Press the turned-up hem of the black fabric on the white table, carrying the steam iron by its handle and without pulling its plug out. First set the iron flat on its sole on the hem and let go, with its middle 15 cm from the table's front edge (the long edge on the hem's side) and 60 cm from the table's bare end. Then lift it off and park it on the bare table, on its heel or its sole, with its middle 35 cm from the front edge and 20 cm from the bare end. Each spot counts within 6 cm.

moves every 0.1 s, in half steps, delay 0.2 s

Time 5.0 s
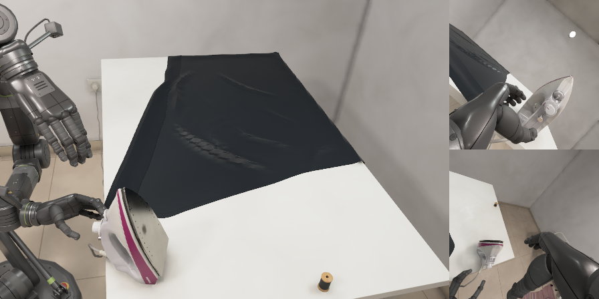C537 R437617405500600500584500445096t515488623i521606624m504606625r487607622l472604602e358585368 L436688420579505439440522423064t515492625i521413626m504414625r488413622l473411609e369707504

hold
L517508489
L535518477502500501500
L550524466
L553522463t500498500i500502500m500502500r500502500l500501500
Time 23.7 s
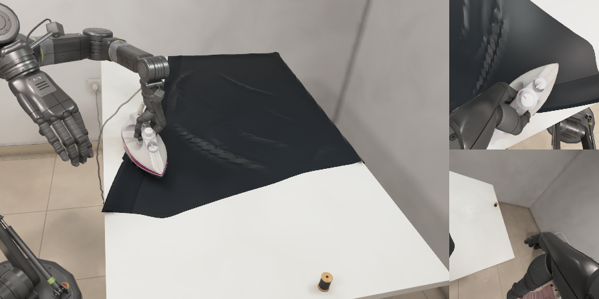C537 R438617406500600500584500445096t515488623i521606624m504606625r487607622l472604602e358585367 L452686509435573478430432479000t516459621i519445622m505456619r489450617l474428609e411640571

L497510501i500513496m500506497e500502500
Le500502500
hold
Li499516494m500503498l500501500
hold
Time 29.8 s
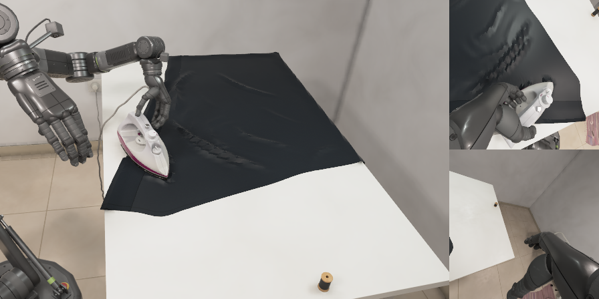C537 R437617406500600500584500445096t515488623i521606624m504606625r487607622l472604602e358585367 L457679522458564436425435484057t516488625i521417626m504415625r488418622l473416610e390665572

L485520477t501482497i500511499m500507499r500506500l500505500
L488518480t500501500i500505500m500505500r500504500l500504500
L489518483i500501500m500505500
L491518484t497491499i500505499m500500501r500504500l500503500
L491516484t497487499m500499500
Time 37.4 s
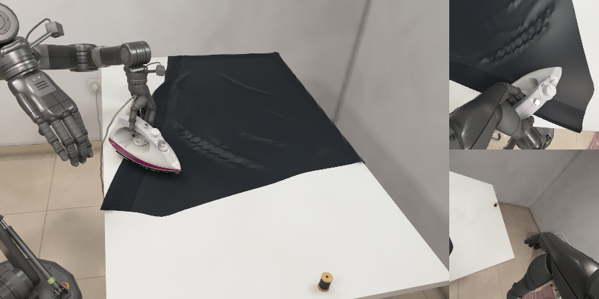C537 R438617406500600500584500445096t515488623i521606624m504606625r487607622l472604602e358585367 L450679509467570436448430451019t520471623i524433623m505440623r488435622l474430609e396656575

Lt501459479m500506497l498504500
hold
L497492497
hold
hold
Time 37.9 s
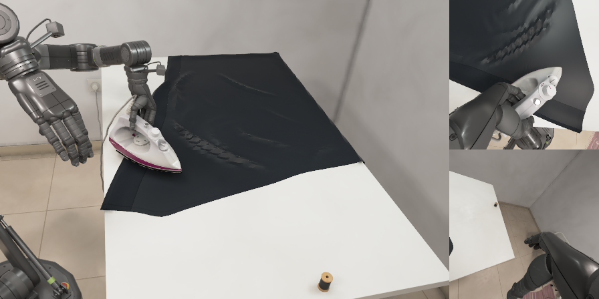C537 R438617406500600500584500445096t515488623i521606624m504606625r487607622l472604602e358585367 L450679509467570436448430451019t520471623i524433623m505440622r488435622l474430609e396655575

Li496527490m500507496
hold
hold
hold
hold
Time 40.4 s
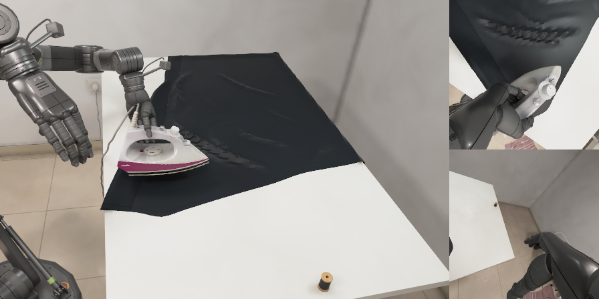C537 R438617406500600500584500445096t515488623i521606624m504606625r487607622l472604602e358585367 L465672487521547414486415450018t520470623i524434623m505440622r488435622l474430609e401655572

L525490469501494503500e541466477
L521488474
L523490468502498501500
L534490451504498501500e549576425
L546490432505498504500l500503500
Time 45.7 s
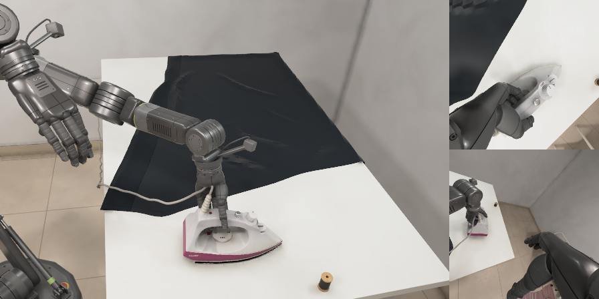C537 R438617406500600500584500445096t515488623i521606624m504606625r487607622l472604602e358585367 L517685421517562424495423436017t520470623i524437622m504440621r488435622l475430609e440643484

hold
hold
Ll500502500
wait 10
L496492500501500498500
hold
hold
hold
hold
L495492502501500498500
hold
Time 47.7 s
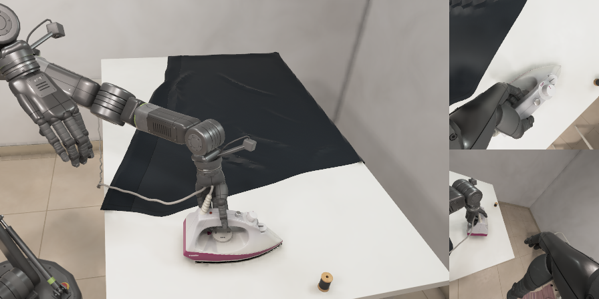C537 R438617406500600500584501445096t515488623i521606624m504606625r487607622l472604602e358585367 L517685422517562423494423437017t520470623i524436622m504440621r488435622l475430609e441644485

Lm501509495l499502500
hold
hold
hold
hold
hold
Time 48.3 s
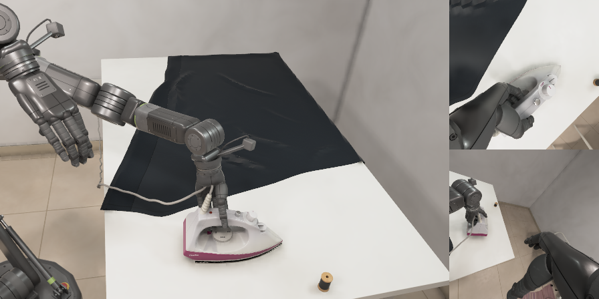C537 R438617406500600500584501445096t515488623i521606624m504606625r487607622l472604602e358585367 L517685422518561423494423437017t520470623i524436622m505440621r488435622l475430609e441644486

hold
L494498498502500501500t500479493i498513497m500504498l499501500
L494504498503500503500t500501500i500501500m500501500l500501500
L493504497502500505500i500499500m500499500r500499500l500499500
L494504498t500501500i500499500m500498500r500498500l500498500
Lt499500500i500499500m500498500r500497500l500497500
hold
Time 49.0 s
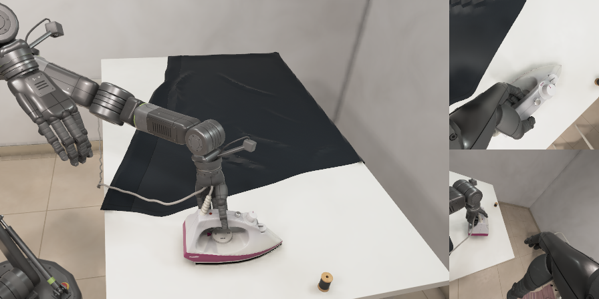C537 R437617406500600500584500445096t515488623i521606624m504606625r487607622l472604602e358585367 L517685421517562423495423437022t521473623i524433623m505439621r488434622l475429609e440643484

L495502502t498506500i500496501m500494501r500493500l499495500
L494504504t495507501i499492502m499492503r500493500l498494500
L495504507t495510501i499488502m499489503r500492500l498492500
L495504507t496506501i498491501m499492502l498493500
L495502507t498505500i498494500m500492501r500495500l497493500
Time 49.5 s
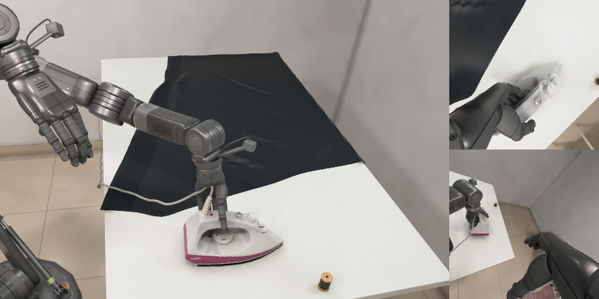C537 R438617406500600500584500445096t515488623i521606624m504606625r487607622l472604602e358585367 L517685421517562423495423437036t518479624i523426625m505431624r488426622l474423609e440643484

L495502509t499503500m500494501l498494500
L494500510t500504500i499497500m500494500r500495500l498494500
L493496512t500504500m500495500l499495499
L492490516502500501500t500505500i500497500m500495500r500495500l499495499
L492486520t500504500m500496500r500496500l501499500
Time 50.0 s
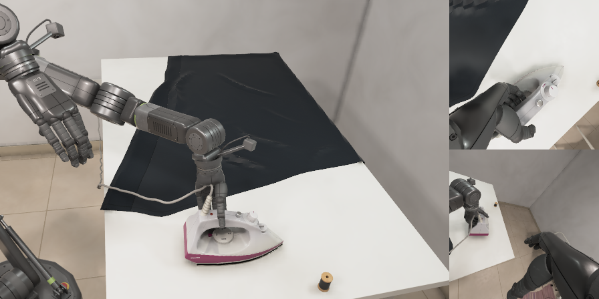C537 R438617405500600500584501445096t515488623i521606624m504606625r487607622l472604602e358585367 L517685423516562424495423436053t515487624i521417625m504420625r488419622l471412609e441644485

L492478527t500504500i500498500m500496500r500496500l501501501
L489472532
L491460535
L491444529
L489422522
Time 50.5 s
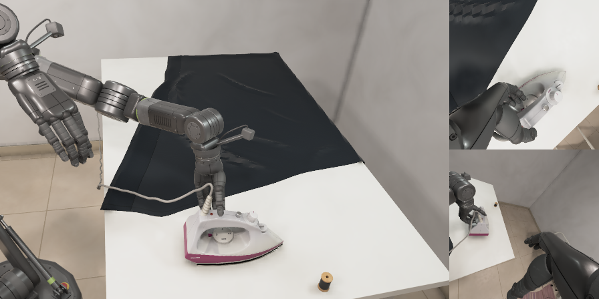C537 R438617406500600500584500445096t515488623i521606624m504606625r487607622l472604602e358585367 L515681429516563424495424436063t515492624i521414625m504414625r488414622l472411609e442646492

L485406516
L479398515
L470398516
L467416517e507472520
L469438514
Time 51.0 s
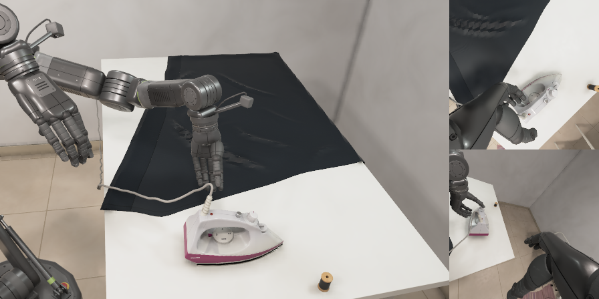C537 R438617406500600500584501445096t515488623i521606624m504606625r487607622l472604602e358585367 L512660435516563424495424436064t515492624i521414625m504414625r488413622l472411609e443641497

L477464510
hold
hold
hold
L496496499500500500500
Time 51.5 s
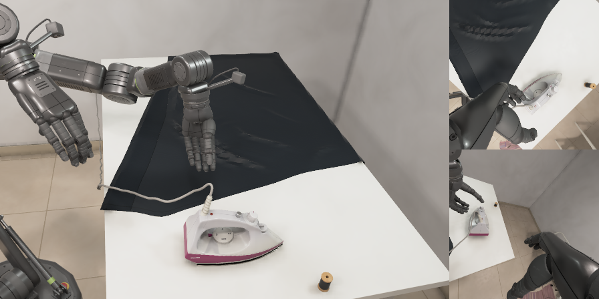C537 R438617406500600500584500445096t515488623i521606624m504606625r487607622l472604602e358585367 L507650437516563424496424436064t515492624i521414625m504414625r488413622l472411609e444637501

hold
hold
hold
hold
hold
hold
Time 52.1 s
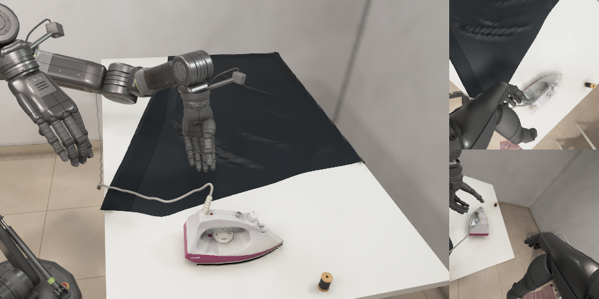C537 R438617406500600500584500445096t515488623i521606624m504606625r487607622l472604602e358585367 L507650437516563424496424436064t515492624i521414625m504414625r488413622l472411609e444637501

hold
hold
hold
hold
hold
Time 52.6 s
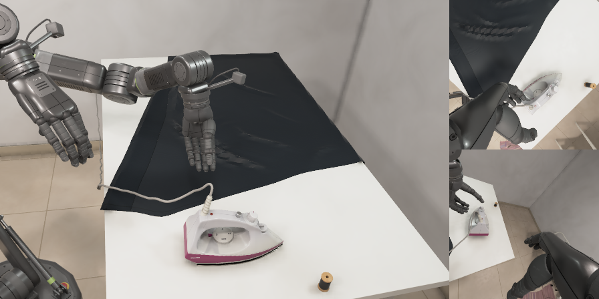C537 R438617406500600500584500445096t515488623i521606624m504606625r487607622l472604602e358585367 L507650437516563424496424436064t515492624i521414625m504414625r488413622l472411609e444637501

done
